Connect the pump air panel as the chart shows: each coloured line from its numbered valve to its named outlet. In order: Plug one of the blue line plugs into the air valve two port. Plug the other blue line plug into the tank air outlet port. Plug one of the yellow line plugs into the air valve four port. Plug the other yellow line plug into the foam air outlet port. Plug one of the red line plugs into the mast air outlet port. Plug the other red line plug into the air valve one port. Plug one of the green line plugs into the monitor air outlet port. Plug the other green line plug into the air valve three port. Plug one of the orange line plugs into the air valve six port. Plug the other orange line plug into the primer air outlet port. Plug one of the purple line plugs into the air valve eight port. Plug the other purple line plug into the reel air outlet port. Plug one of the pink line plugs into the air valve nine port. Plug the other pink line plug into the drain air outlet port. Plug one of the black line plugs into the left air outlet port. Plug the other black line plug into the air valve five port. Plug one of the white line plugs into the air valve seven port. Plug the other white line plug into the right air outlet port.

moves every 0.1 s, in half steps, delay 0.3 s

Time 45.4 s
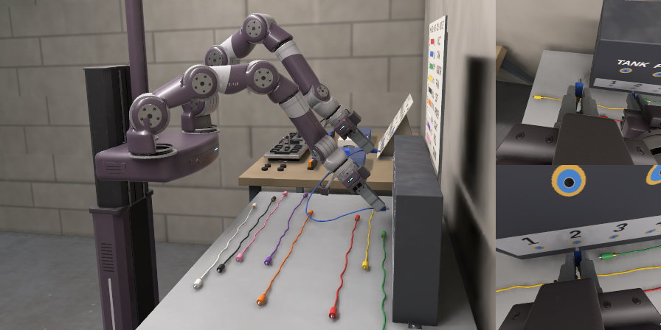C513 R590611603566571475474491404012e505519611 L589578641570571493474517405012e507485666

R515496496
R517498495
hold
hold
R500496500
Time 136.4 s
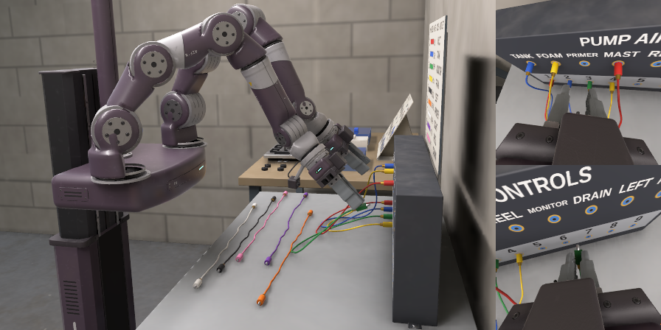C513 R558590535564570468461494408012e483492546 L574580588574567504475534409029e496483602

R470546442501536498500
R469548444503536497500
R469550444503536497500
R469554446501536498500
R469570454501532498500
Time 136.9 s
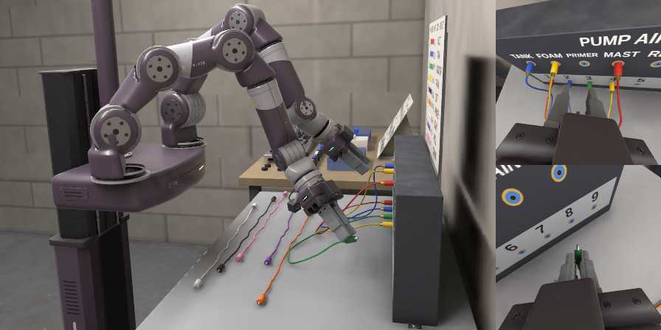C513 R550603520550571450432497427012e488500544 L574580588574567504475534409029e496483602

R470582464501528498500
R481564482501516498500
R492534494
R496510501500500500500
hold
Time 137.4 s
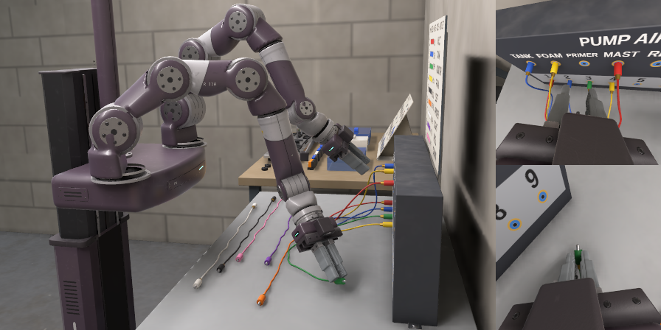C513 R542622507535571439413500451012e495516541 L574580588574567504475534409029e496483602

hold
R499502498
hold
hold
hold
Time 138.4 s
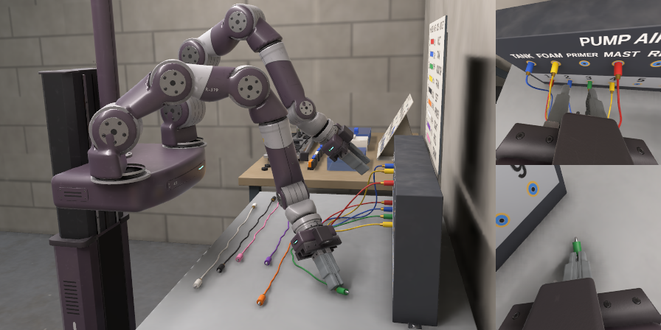C513 R542625507535570438413500451002e496520541 L574580588574567504475534409029e496483602

hold
hold
hold
R499498498
hold
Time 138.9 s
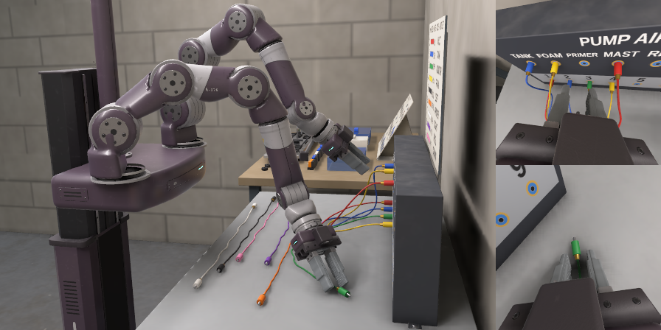C513 R542625507534571438413500451029e496520541 L574580588574567504475534409029e496483602

hold
R498500501
hold
R498502501
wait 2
R502498493
R509494487
R512496482
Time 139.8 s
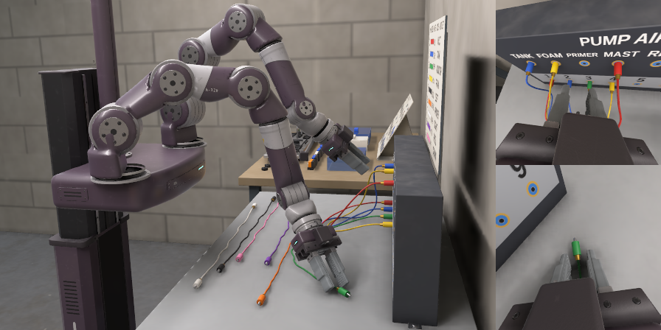C513 R542625507535570438413500451029e497520541 L574580588574567504475534409029e496483602

R508500483
R504502491
R499502498
hold
hold
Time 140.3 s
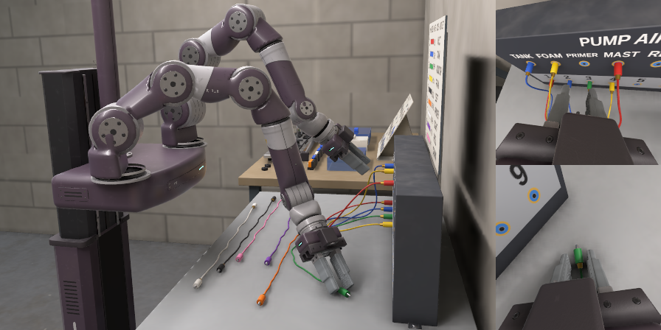C513 R545625504534571438413500451029e497520538 L574580588574567504475534409029e496483602

R498502501500500500471
hold
R498502499
hold
R496496501
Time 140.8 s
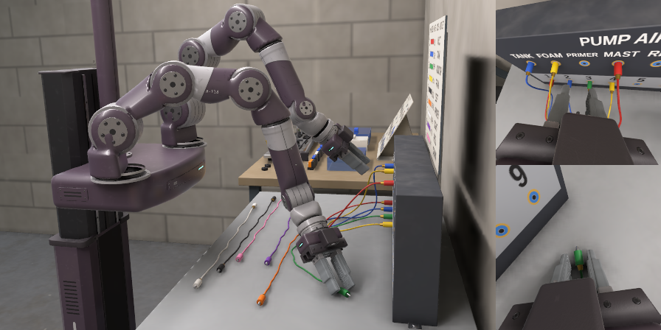C513 R545625504535570438413500451027e497521538 L574580588574567504475534409029e496483602

R494468518501494502500
R498434538501486502500
R505422550499478502500
R515430556497472503500
R522440554499470502500
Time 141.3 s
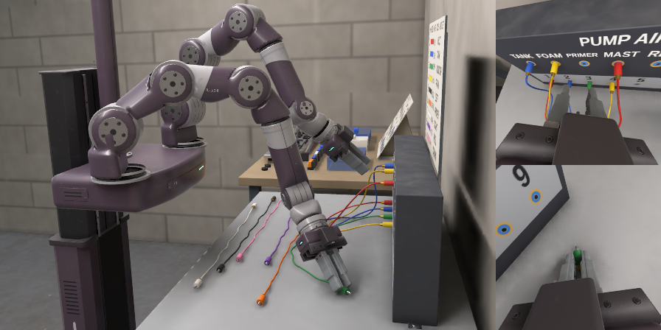C513 R545622505536571439414500450012e496518539 L574580588574567504475534409029e496483602

R527446549499468502500
R527448549499466502500
R525448549497468503500
R525448549497468503500
R525448549498468501500
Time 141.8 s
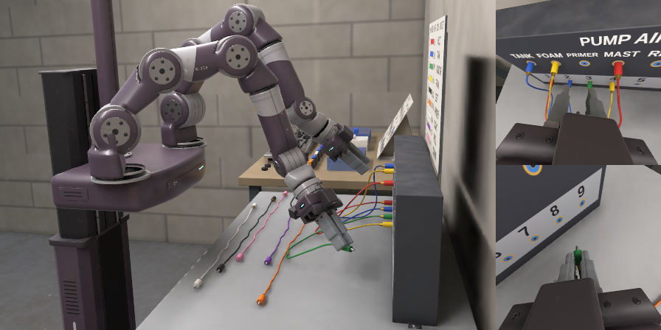C513 R549605520549571449429497429012e489503544 L574580588574567504475534409029e496483602

R527452547498468501500
R531454546499466502500
R545460544498466501500
R553472538498470501500
R537486521498482501500
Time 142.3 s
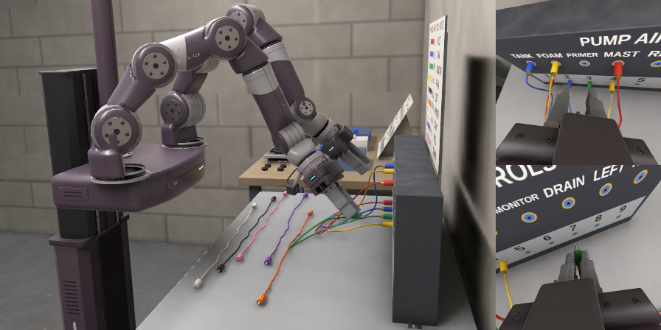C513 R556591533561570463454493411012e484493546 L574580588574567504475534409029e496483602

hold
hold
hold
hold
hold
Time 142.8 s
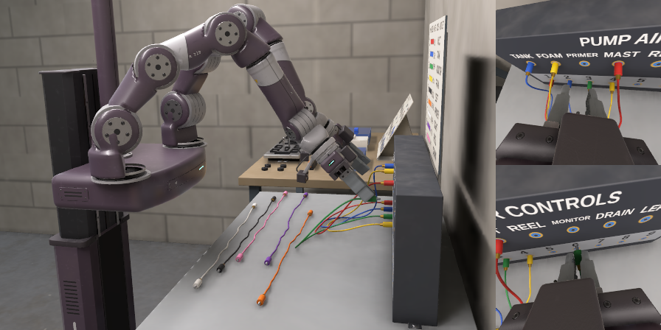C513 R566585541566570475473491404012e484491546 L574580588574567504475534409029e496483602

hold
hold
hold
R514494498
R530490496
R531492494
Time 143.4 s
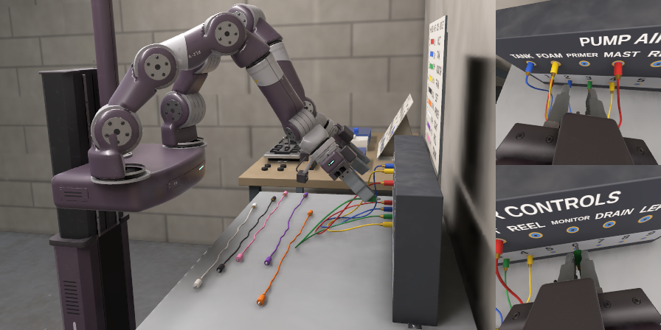C513 R566585540566570475473491404012e484491546 L574580588574567504475534409029e496483602

R525496493
R519496495
R515498496
R515496496
R517496494499498498500
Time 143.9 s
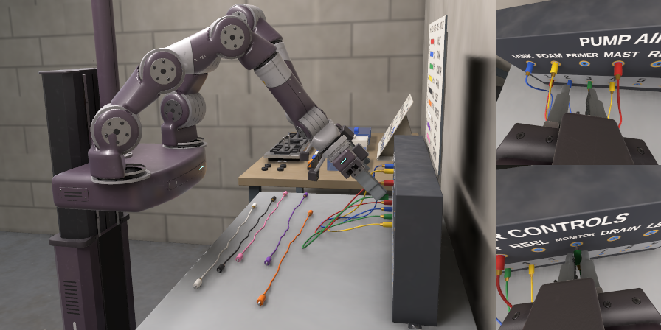C513 R573584539566571475473491404012e487493545 L574580588574567504475534409029e496483602

R517496494
R519496495
hold
R512496497
R504496499
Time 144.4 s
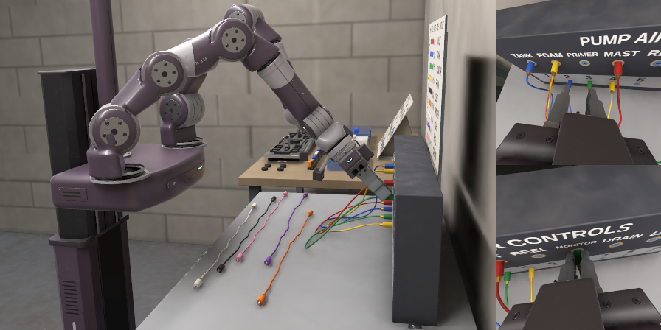C513 R576584539566571475474491404012e489495544 L573580588574567504475534409029e496483602

R496496501
R494496502
hold
hold
hold
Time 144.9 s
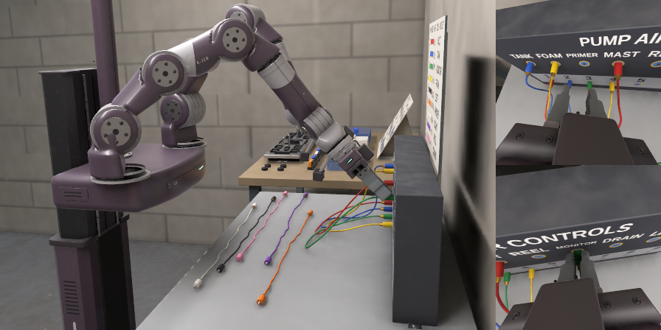C513 R576584539566570475474491404012e488495544 L574580588574567504475534409029e496483602

R494496502502500499517
hold
hold
hold
R491498498 L497498503499498498500
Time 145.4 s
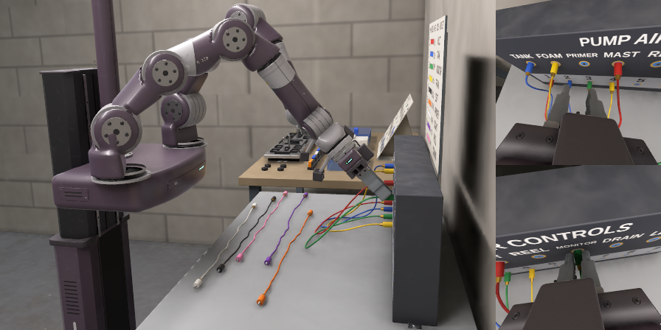C513 R576584539567570476474492404028e488495544 L574580588574567504475534409029e496483602

R459480500500506500500 L489500515498486499500
R424464501500514500500 L478502528494474502500
R413470492500524500500 L472504534492468502500
R422490479500534500500 L472506536492466500500
R436508469500538500500 L476510535494466500500
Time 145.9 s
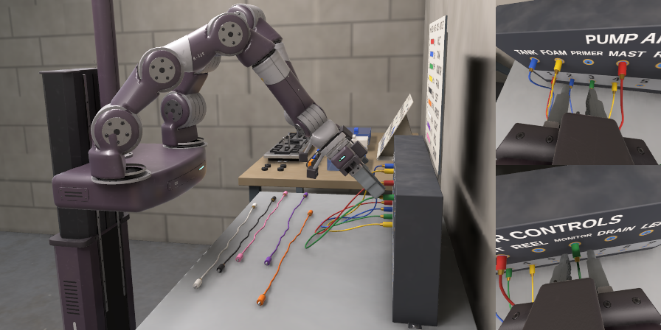C513 R570581539566570474471492405029e486492545 L573580591574567509481533407029e496483602

R447518464502538499500 L478512535494468500500
R449524464502538499500 L476512535494468500500
R445526465500538500500 L472512536494466500500
R444526467500538500500 L472516534493466498500
R444526467499538498500 L474520534493468498500
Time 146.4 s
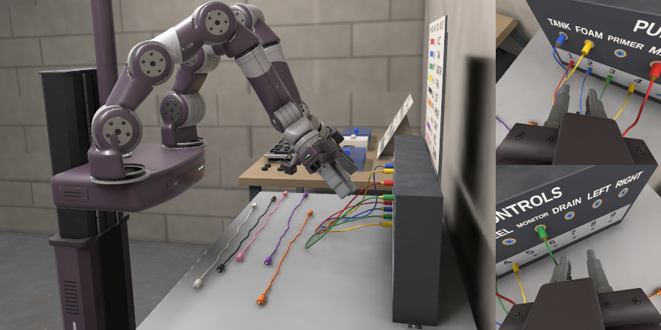C513 R552581532556570456443494418029e479486547 L566583600568568525510526404029e495483601

R446528467499538498500 L474524536493468498500
R446528467502536499500 L474526536493466498500
R444528467502536499500 L472528536493466496500
R444528469499538498500 L472530534495468495500
R446528469499538498500 L470530535495468495500
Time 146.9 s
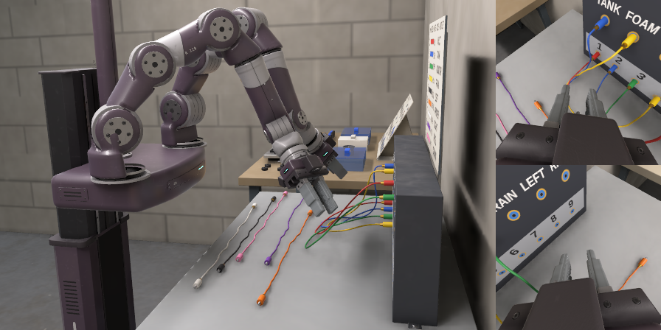C513 R538589524539570440419496442029e481489549 L559588610559569541540519410029e498485600

R446528469499536498500 L472530534495468495500
R444528469499536498500 L472530536495468495500
R444528469499538498500 L472530534495466495500
R444526469499536498500 L472530534495466495500
R444528469500536500500 L472530534497468495500
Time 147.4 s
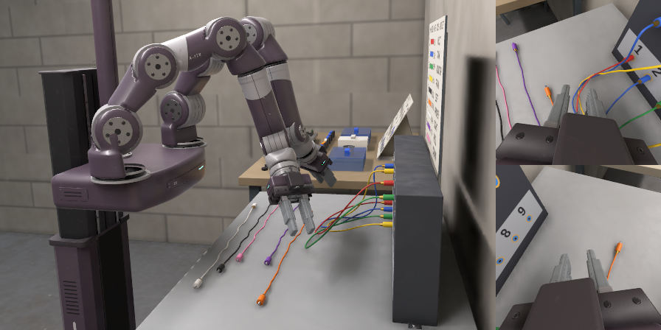C513 R523597515518570431404498473029e484494548 L552597620548570553566511426029e502491599

R444528469500536500500 L470532535497468495500
R447530471499536498500 L471534532496468493500
R445538471499536498500 L471540532496468493500
R447542472499534498500 L473542530498470494500
R467526484499522498500 L482528519499482496500
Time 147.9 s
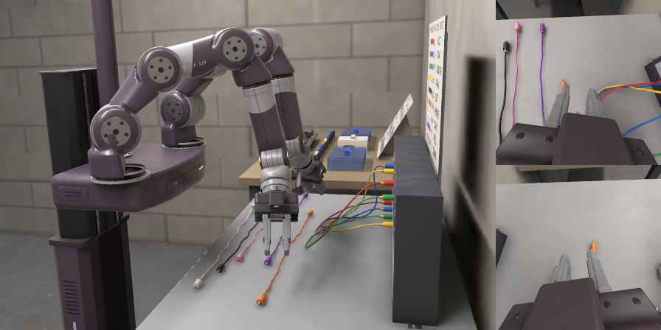C513 R509605507494570429400499507029e488500545 L545606630533570563586504450029e507498600

R488506495 L491508506499494498500
hold
R498498501
hold
hold
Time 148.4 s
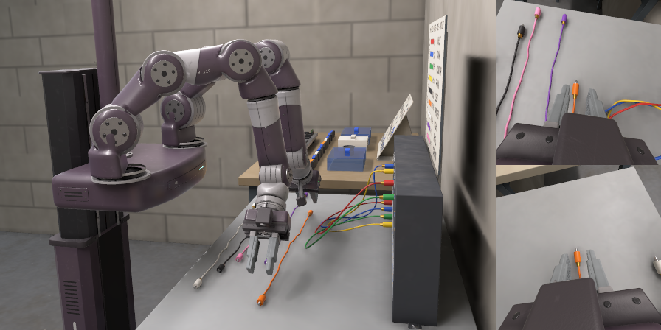C513 R501612502481570431404500527029e492506540 L541613635524570567594500466029e512505602

L502498499
R500498500 L502498499
hold
hold
hold
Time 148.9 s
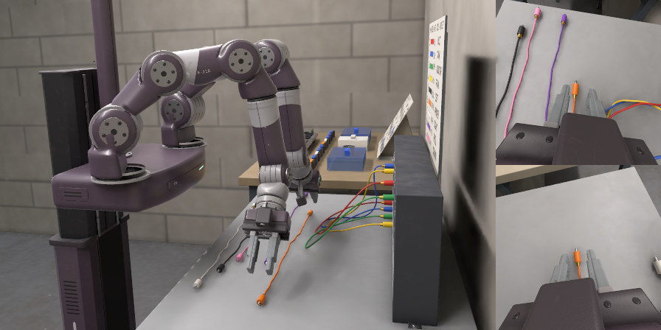C513 R501612502481570431404500527029e492506540 L541613635524570567594500465029e512505602

R501524489502502499500 L500522515498494501500
R506550482502504499500 L501546529498488499500
R504554482 L504550524
R499542490 L503540512
R495530495 L499528504500500500500
R496518499 L496518501
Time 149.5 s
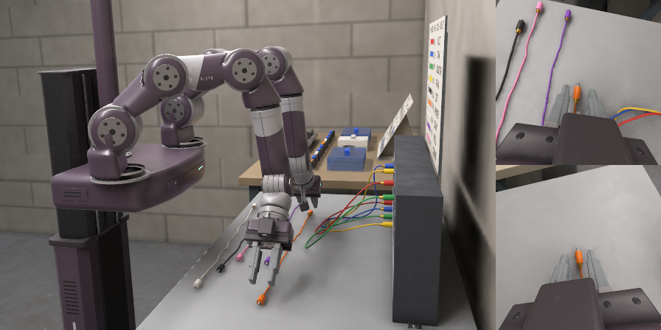C513 R502619500480571432404500529029e494511538 L542620639521571568596500471029e515510604

R496510499 L498508501
R500502500 L498502501
hold
hold
R500502500500500500471 L500502500500500500471
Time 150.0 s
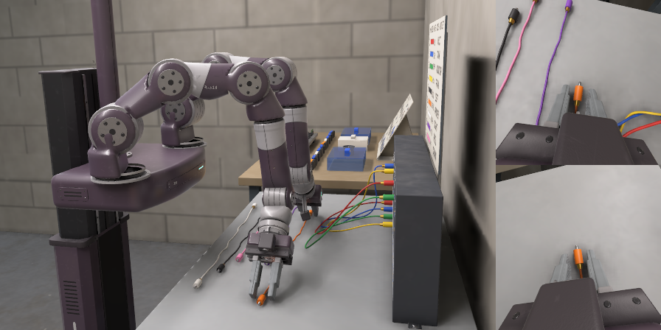C513 R502625499480571432404500529029e497517537 L542626640521571568596500471029e517517604

hold
hold
R494502500502500501500
R503482512502494501500 L498482492498504501500
R520446530501486502500 L500450475498508501500
R535428538500478500500 L503430464501516502500
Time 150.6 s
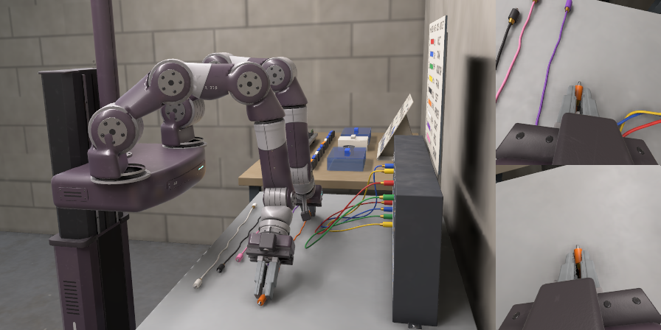C513 R502625499481571432404501528012e497518538 L542626639520571568596500471012e517517604

R538440535500470500500 L509432463503522503500
R543454530500464500500 L517444462503528505500
R546464525500462500500 L524454465503530505500
R545468523500464500500 L524462467503530503500
R544468526500464500500 L523464469503530503500
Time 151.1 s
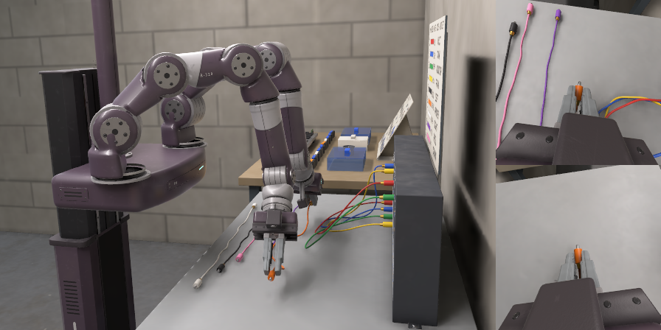C513 R509613506491571430401500512012e492507543 L543614633527571565592501460012e512505601

R542468526500462500500 L523464469503530503500
R542468524500462500500 L521464470503530503500
R543468524500464500500 L521464470503530503500
R544468526500464500500 L521464470503530503500
R542470526500464500500 L523466469505530503500
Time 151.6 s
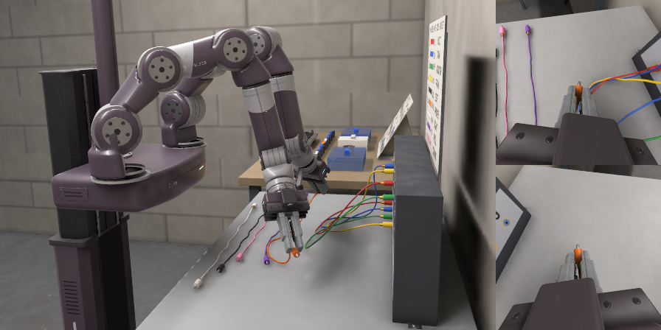C513 R521604513516571431403500477012e487499547 L550603624542571557576507436011e506496599

R542468526501464498500 L521466468505530503500
R544468526501462498500 L521464468505532503500
R542468526500462500500 L521466470505532503500
R542468526500462500500 L521468470502530501500
R544468528502462499500 L521468470502530501500
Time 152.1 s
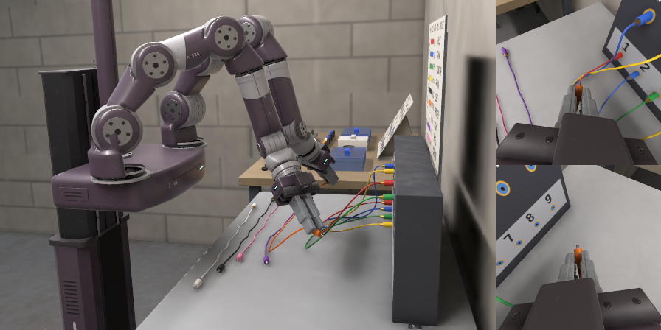C513 R534596520538571441416500446012e483493548 L557594615554570546555512417011e501489600

R542468526502464499500 L521472468504530501500
R542466526502464499500 L521476468504530501500
R543470528500462500500 L521480468504530501500
R543476528500462500500 L521484468504530501500
R545498530501466498500 L521488468506530500500
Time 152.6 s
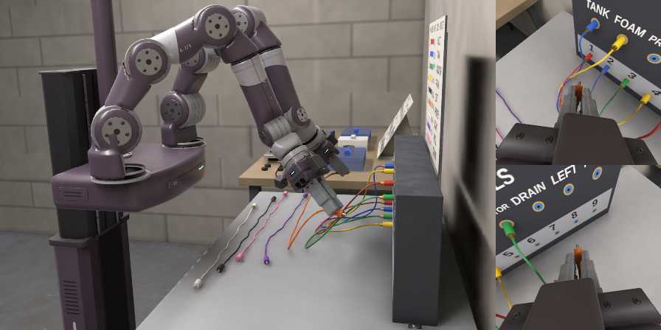C513 R546587527556571457440499420012e479487545 L563586607564570531528516405012e496483602

R545534532501470498500 L521490468504532499500
R538568527502480499500 L521492468504532499500
R531590523502490499500 L523492469504530499500
R524600521 L531502467504530499500
R519602518 L544514464504530499500
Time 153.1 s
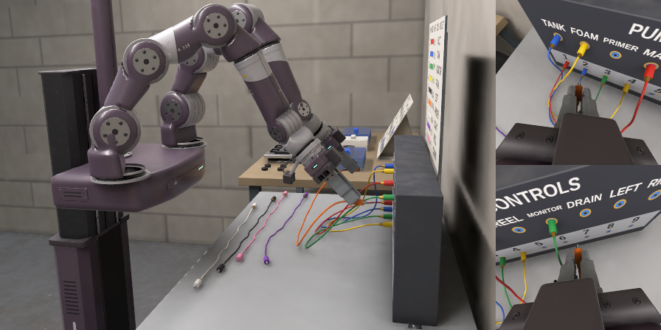C513 R558586535567571477469499405012e480489542 L569582598570569515500521402012e496482603

R512580513 L539516469504522499500
R503540505 L519508485502510499500
hold
hold
hold
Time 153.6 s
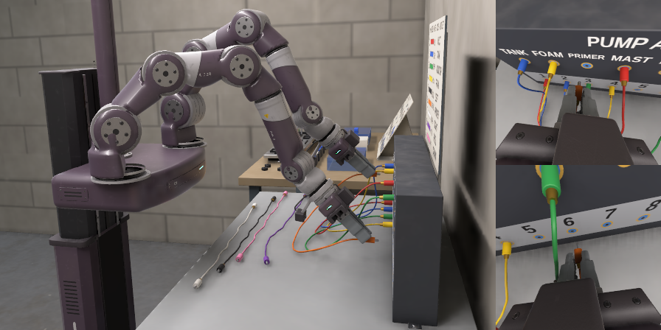C513 R566611541568571481473499404012e492510545 L579584589572569500475526407012e500487604

hold
R520496499
R534492497
R531494494
R525496491
